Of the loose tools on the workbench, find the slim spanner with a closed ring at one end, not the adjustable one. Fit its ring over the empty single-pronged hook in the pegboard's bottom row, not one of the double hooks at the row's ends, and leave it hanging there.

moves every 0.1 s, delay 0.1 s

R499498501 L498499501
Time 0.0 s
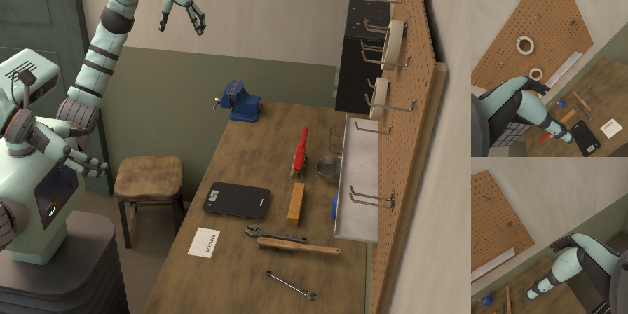C535 R433634448567550554550523417081t513490603i518589604m503590605e375656393 L464620560500600500402500522081t513510603i518411604m503411605e415630607

Lm500501500
Li498500500m500516499
R498499500 L499498500i496500500m500537488
Li496500500m501546468
Li497500500m502535463
Lm501515474
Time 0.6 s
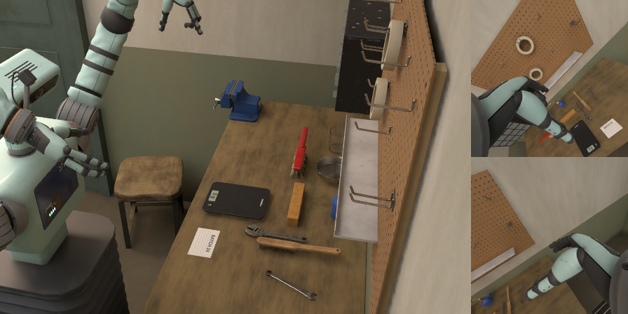C535 R433634448567550554550523417081t513490603i518589604m503590605e375656393 L464620560500600500402500522065t513510603i514411604m504455584e415630607

hold
Lm500501494
hold
R499501501 L499501501
R499507501e495506500 L500507501e497507500
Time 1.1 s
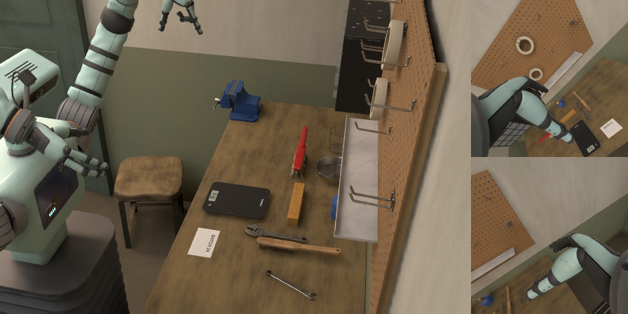C535 R433634448567550554550523417081t513490603i518589604m503590605e375656393 L464620560500600500402500522061t513511603i513411604m505464563e415630607

R500514500e492513500 L501515501e495514499
R500521500e495520499 L504523500e500521499
R500524500500500500500e496522498 L508530499500500501500e506525501
R500524500e498522498 L510530498500500502500e509525500
R500521500e500521499 L510527499500500502500e509523498
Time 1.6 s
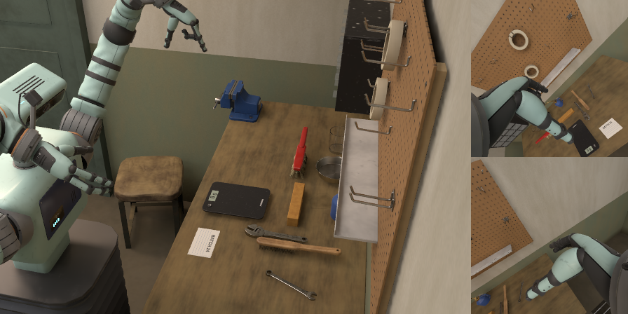C535 R433646448567550554550524417081t513490603i518589604m503590605e372664392 L467633559499600500402499522061t513511603i513411604m505464563e415639608

R499519501e502520499 L509526499500500502500e509523498
R498517501e503520500 L507524499501500502500e509522497
R498518501e503520499 L507524498501500502500e510522497
R497517500e502519499 L508525498e510522498
R497516500e503519500 L509524498500500502500e510522497
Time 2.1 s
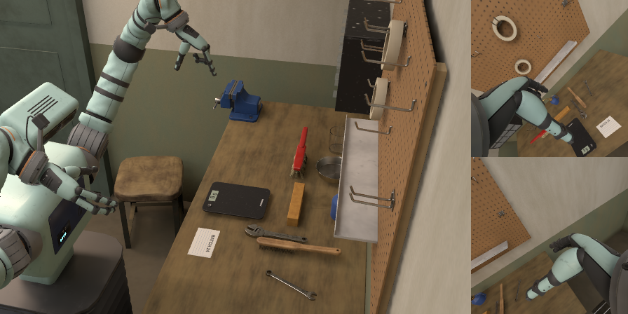C535 R434657448567551554550524417081t513490603i518589604m503590605e373676391 L473648558495600501403495522061t513511603i513411604m505464563e420652606

R497512501e506517501 L507518499e509520494
R497504502e504510502 L504509500e505512495
R497499502 Le502504497
hold
hold
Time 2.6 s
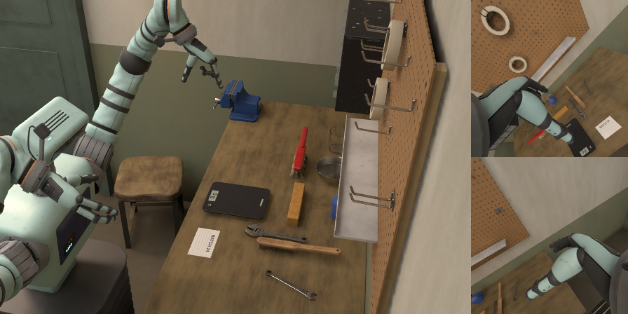C535 R433661449567551554550524417081t513490603i518589604m503590605e375682392 L476655557493600501403493522061t513511603i513411604m505464563e423660604

hold
L504503497501498500500t500499500i500501500
L509506494503497499500t500494501i500506501
L513508492504496498500t500491499i500511497e513502493
L516510489504495498500t500488494i500515489
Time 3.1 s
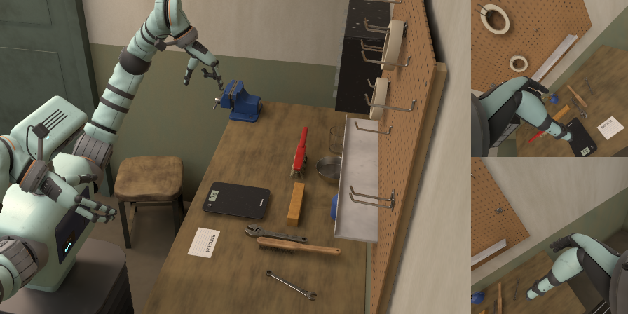C535 R433661449567551554550524417081t513490603i518589604m503590605e375682392 L478657556494600504402493519055t513507604i513416605m505464563e424660603

L520514485505493497500t500487488i500513487
L525518482506492496500t500489488i500510490
R498499500 L530523478506491495500t501489492i501510496
L533528475506491493500t500490496i500503499
L534531473504491492500t500494499i500502500
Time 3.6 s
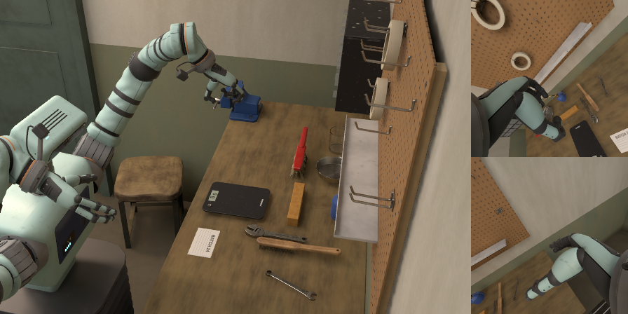C535 R433661448567551554550524417081t513490603i518589604m503590605e375682392 L493667546500599514400499503025t514488591i514437591m505464563e433660595

L534534472502492492500t500496499i501507498m500500498
L533536472501493492500t500503500i500502500m500500499
L530538472499494491500t500499500i500501501
L528540472497494491500t500498500i500503500
L526541474495494492500t501489497i502511496m500500498
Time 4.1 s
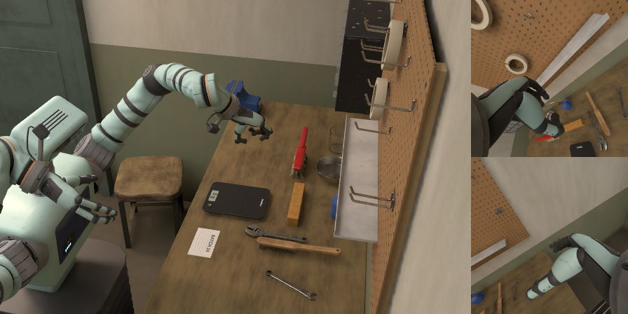C535 R433662448567551554550524417081t513490603i518589604m503590605e375682392 L512687530512598517402514489020t513484591i514440591m505464562e444665583

L524543475492495492500t500499500i500499500m500500501
L523545476490494492500
L521547478489493493500
L520548480487493493500
L518550484485491493500
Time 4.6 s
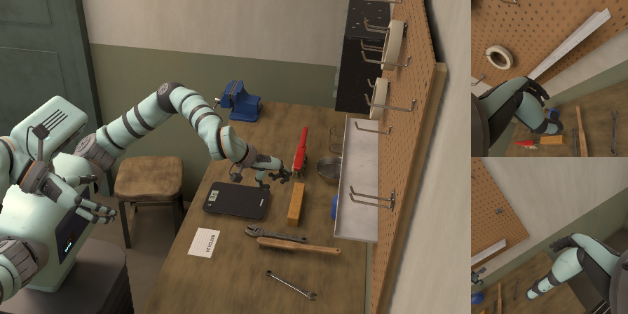C535 R433662448567551554550524417081t513490603i518589604m503590605e375682392 L525712515523597504406523474017t513481590i514440591m505464563e454675573

L516552487484490494500
L514553491483489495500
L513554496483487496500
L511555500483487496500
L509554503484487497500e512528493
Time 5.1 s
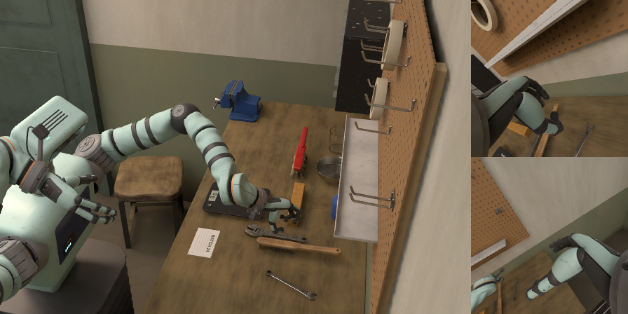C535 R433662448567551554550524417081t513490603i518589604m503590605e374682392 L535742509534592482417520448018t513482590i514440591m505464563e462688568

L507550506486487498500
L504545508489488498500
L502540508491490498500
L501536506493492498500e507529499
L500530504495494499500e510553512
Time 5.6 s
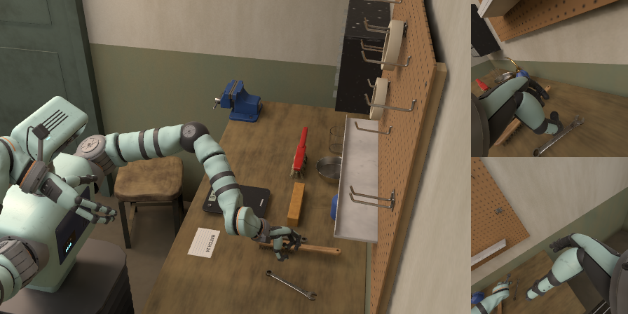C535 R433662448567551554550524417081t513490603i518589604m503590605e375682392 L538768511542585470431509428018t513482590i514440591m505464563e467703566

L500525506496494499500e507566522
L501523510496494499500e502558516
L501521508497496499500e498545508
L500520505497497498500e497537504
L499519504498497498500e496531501
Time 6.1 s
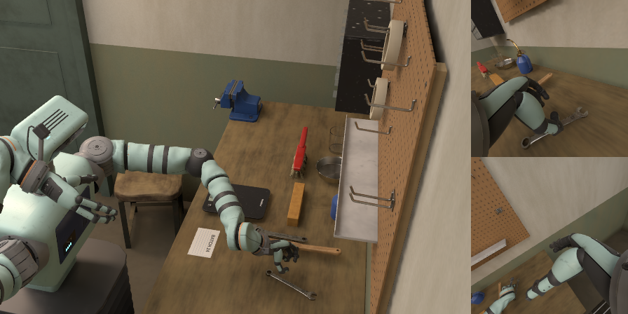C535 R433662448567551554550524417081t513490603i518589604m503590605e374682392 L539782514546583468439504421018t513482590i514439591m505464563e470730573

L499519503499498499500e496525499
L499519503499499499500e496519498
L499518503499499499500e497515497
L499513502e497511497
L499509502
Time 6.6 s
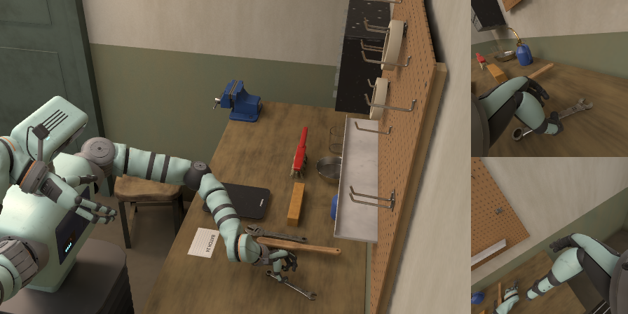C535 R433662448567551554550524417081t513490603i518589604m503590605e375682392 L539793515549581468441504419018t513482590i514439591m505464563e468743573

L499506502
hold
hold
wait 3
L499497501
hold
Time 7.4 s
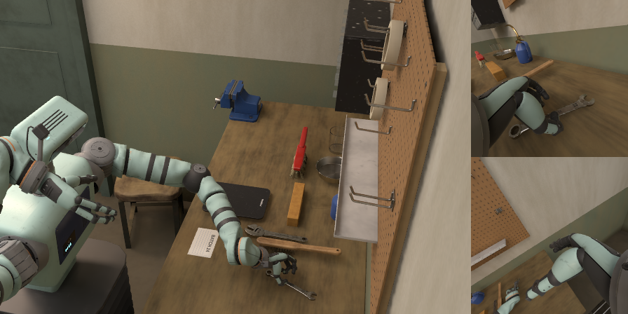C535 R433662448567551554550524417081t513490603i518589604m503590605e374682392 L539796515549581468441504419018t513482590i514439591m505464563e467745572

L499497501
hold
hold
hold
L499500500
L500502499e498508497
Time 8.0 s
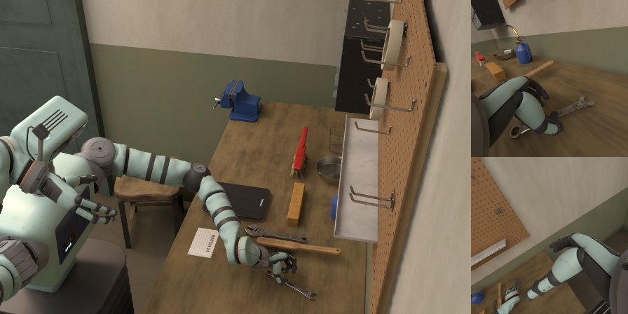C535 R433662448567551554550524417081t513490603i518589604m503590605e375682392 L539795515549581468441504419018t513482590i514439591m505464563e467745573

L501503499e497510497
L501503499499500499500e497509497
L501502499499501499500e497508497
L501502499e497507496
L500503499e497507496
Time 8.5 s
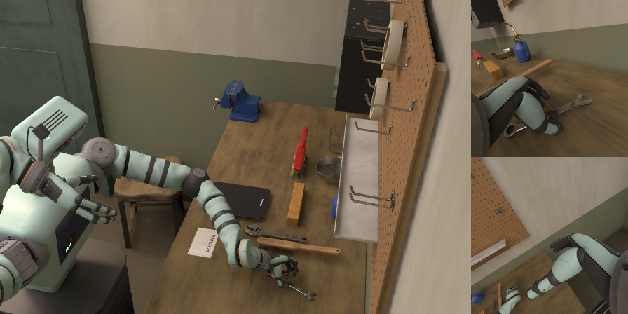C535 R433662448567551554550524417081t513490603i518589604m503590605e375682392 L540797514549581467441503420018t513482590i514439591m505464563e466749571

L500503499e497508496
L501503499e497508496
L500504499e497507496
L500503500e497507497
L500502501e497507497
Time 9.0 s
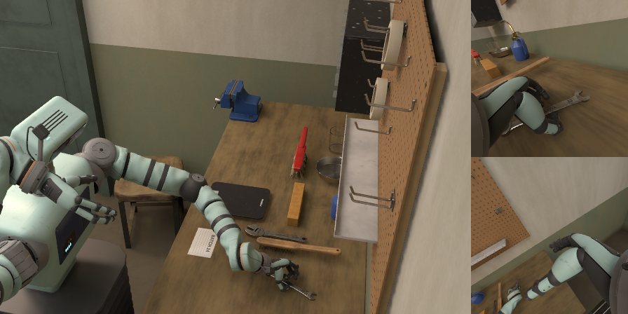C535 R433662448567551554550524417081t513490603i518589604m503590605e375682392 L541800513549581467440503420018t513482590i514439591m505464563e465753569

L499503501e497507497
L499502500e497506497
L499501500e497506497
L499501501e497506498
L499503501e496506498
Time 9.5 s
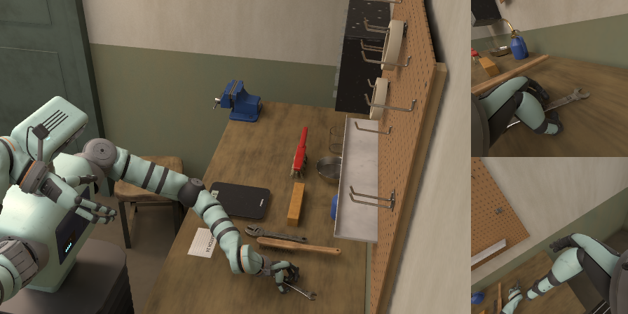C535 R433662448567551554550524417081t513490603i518589604m503590605e375682392 L541802513549581467440503420018t513482590i514439591m505464563e463756568

L499498501e500499499
Lt499501501
hold
hold
L499499501
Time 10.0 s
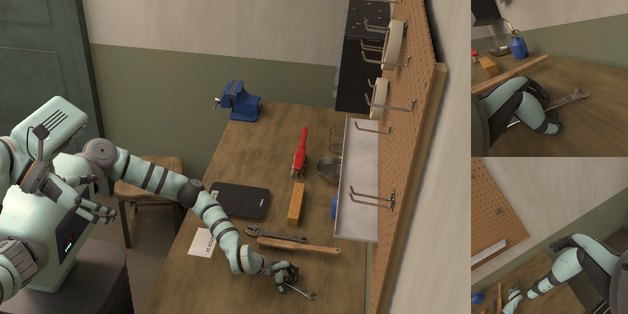C535 R433662448567551554550524417081t513490603i518589604m503590605e375682392 L541802513549581467440503420018t514482590i514439591m505464563e463757568

hold
Lt500498500i500501500
Lt500495500i500505500
L499498501e498504499
Li500505500e498505499
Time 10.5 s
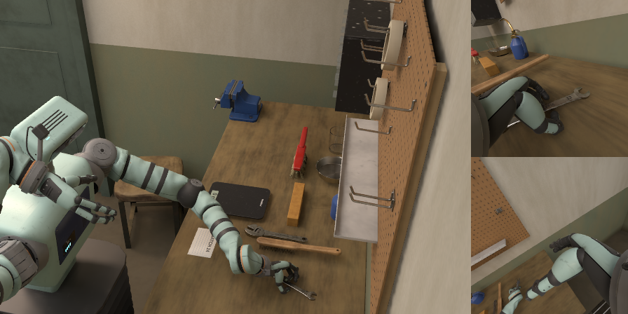C535 R433662448567550554550524417081t513490603i518589604m503590605e375682392 L541802513549581467440503420016t514480591i514441591m505464563e463757568

Lt500498500i500505500
Lt500498500i500505500
Li501505500
Lt501497500i501505500
Lt501497500i501505500
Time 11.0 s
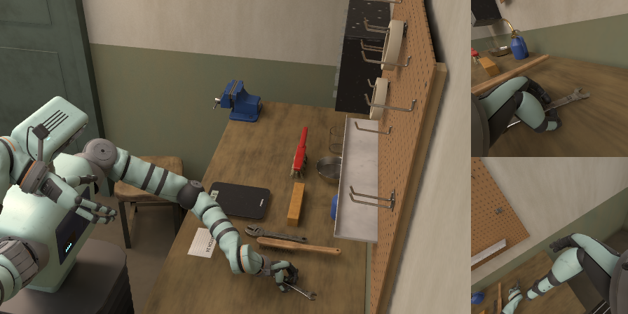C535 R433662448567551554550524417081t513490603i518589604m503590605e375682392 L541802513549581467441503420007t514476591i515448592m505464563e462758568

Lt500497500i500505500
Lt500497500i500501500
Lt500500499i500502499m500500499
Lt500498498i501504497m500500498
Lt500497498i501505497m500500497
Lt500494497i501506497
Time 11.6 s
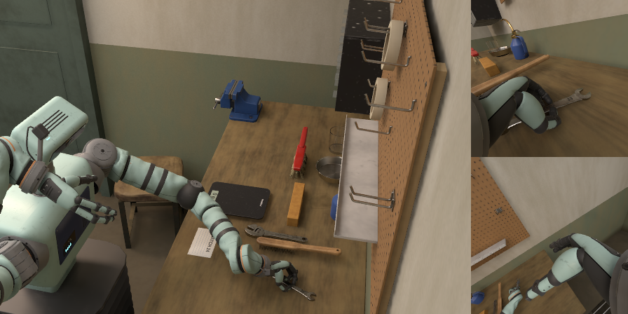C535 R433662448567551554550524417081t513490603i518589604m503590605e375682392 L541802513549581467441503420004t515474591i515452592m505464562e462758568

Lt501495498m500500497
Lt500497499i500504499
Lm500500497
hold
Lm500499498
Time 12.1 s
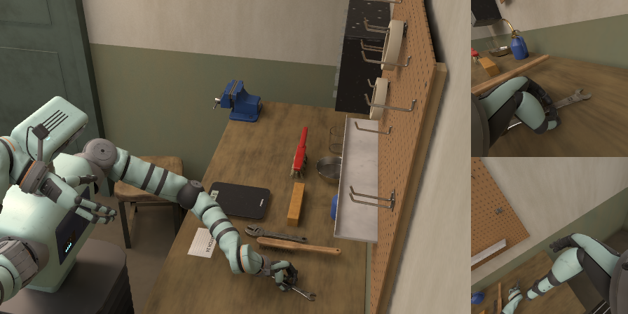C535 R433662448567550554550524417081t513490603i518589604m503590605e375682392 L541801513549581467440504420004t515474591i515453592m505464557e462758568

L499497501500501500500
L499495501e498502501
L498491500500502500500e498504502
L496487500500503500500e498503504
L495483501500503500500
L495480501499505500500t500496498
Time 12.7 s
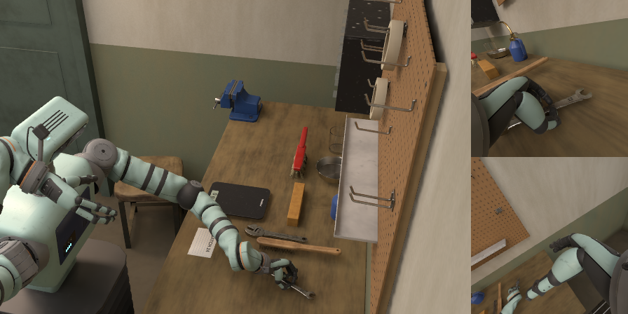C535 R433662448567551554550524417081t513490603i518589604m503590605e375682392 L540799512548581466438503422004t515474591i515453592m505463556e462759570

L494483500499509500500t500495498i501504497
L492486499500513499500i501505497m500500499
L489488499500517500500t500494498
L486489499500521500500t501493497i501506496m500500498
L484490498500524500500i502507496e500489530
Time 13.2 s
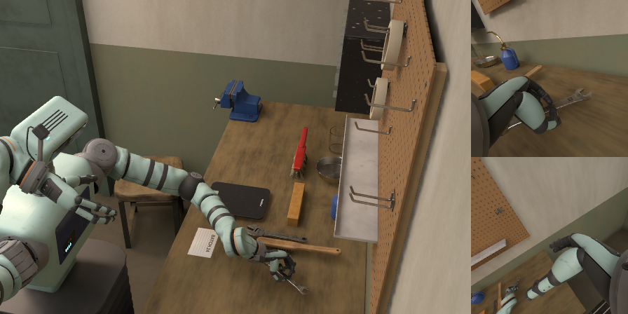C535 R433662448567550554550524417081t513490603i518589604m503590605e375682392 L536791511540581457424503436004t514474591i515453592m505463555e462757580

L482491497500526500500e499486530
L481492497500526500500i501507496m500499499e497487527
L480494496499526500500e497487524
L481496496499525500500e498488520
L483497496500524501500
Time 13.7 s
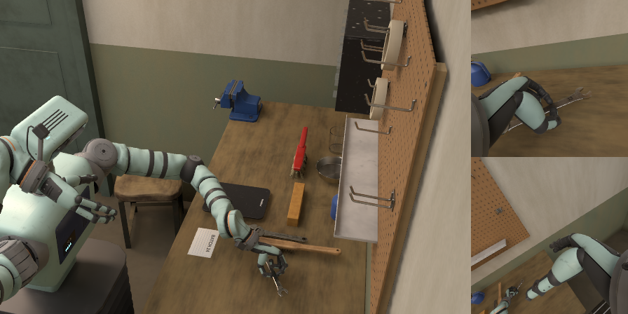C535 R433662448567550554550524417081t513490603i518589604m503590605e375682392 L526787509517581443403504478005t515474591i515453592m505462553e461751595

L484497496500522501500
L485497496499521500500
L486498497500519500500
L487498497500518500500
L487498497500517500500
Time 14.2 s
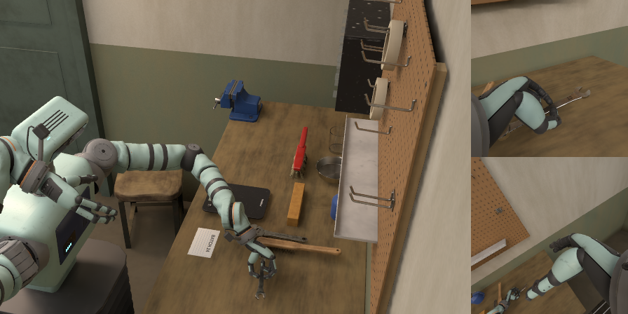C535 R433662448567551554550524417081t513490603i518589604m503590605e375682392 L517787507493581442402504518005t515474591i515453592m505462553e461745601

L488498497500515501500
L489498497500514501500
L490499497500514500500
L489499497500514500500
L488499497500515500500
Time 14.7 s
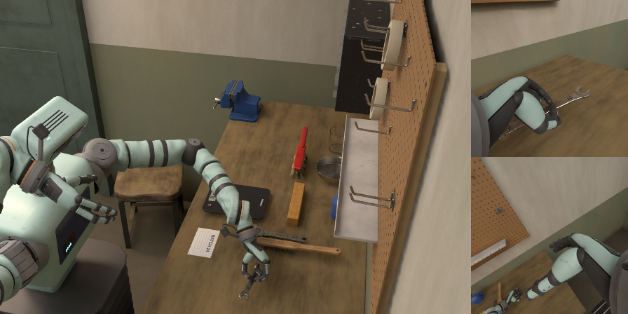C535 R433662448567551554550524417081t513490603i518589604m503590605e375682392 L510787505476581446411503545005t515474591i515453592m505462553e462740601

L487499496500516500500
L487499496500517500500
L485501496499519500500
L483502495499522500500
L481504494500524500500
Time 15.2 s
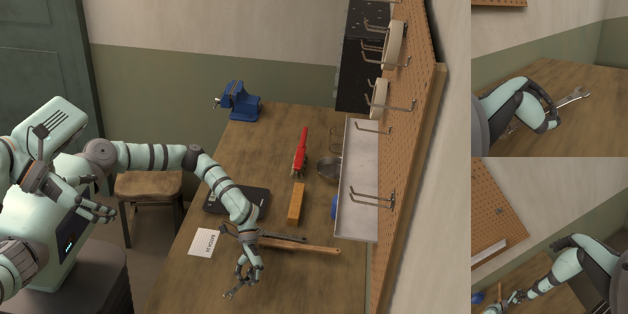C535 R433662448567551554550524417081t513490603i518589604m503590605e375682392 L503787503460581456429504571005t515474591i515453592m505462553e462745598

L480506493500526499500
L481511493500522500500
L484516495500516500500
L488517497501510500500
L492516498
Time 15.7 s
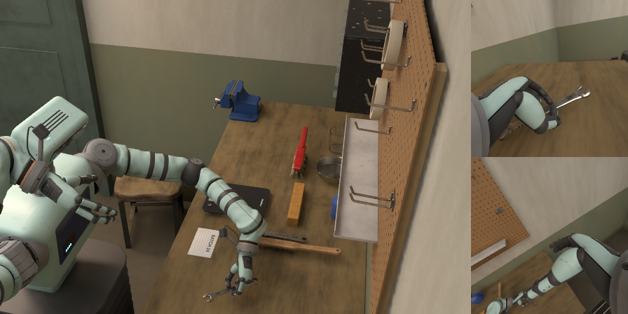C535 R433662448567551554550524417081t513490603i518589604m503590605e375682392 L493793500446581475463504593005t515474591i515453592m505462553e463752588

L494512500500501500500
L496507500
L498503500
hold
hold
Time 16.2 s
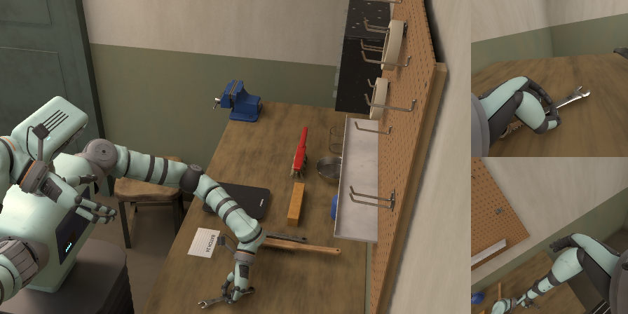C535 R433662448567551554550524417081t513490603i518589604m503590605e375682392 L491800499445581478467504594005t515474591i515453592m505462553e462756586

hold
L499499501500501499500
L499500500
L499501500
L499501500
L499501500
